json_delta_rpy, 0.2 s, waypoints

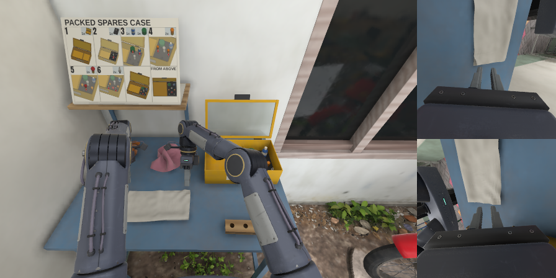R 492 90 73, -56 4 -83, 83 0 -56, 19. L 493 346 73, -57 -5 -82, -82 1 57, 19. Base. Head 0 41. Camera 58 2 698, 75 0 -66, 0 -100 0

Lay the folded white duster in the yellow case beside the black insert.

{"right": {"position": {"x": -4.3, "y": -0.1, "z": 0.2}, "rotation": {"roll": -0.6, "pitch": -0.7, "yaw": -3.0}}, "left": {"position": {"x": 0.1, "y": -5.6, "z": 0.4}, "rotation": {"roll": -0.3, "pitch": -0.7, "yaw": -2.2}}, "base": {"forward": 0.0, "left": -0.2, "turn_left": 0.0}}
